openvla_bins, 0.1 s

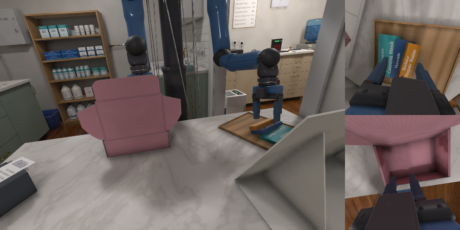R -112 -39 683, 10 97 21, -98 13 -12, 35. L 369 9 673, 4 99 14, -49 -10 87, 72. Base. Camera 378, -8 -91 -41

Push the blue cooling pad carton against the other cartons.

128 128 128 128 128 128 94 128 128 128 128 128 128 196 128 128 128
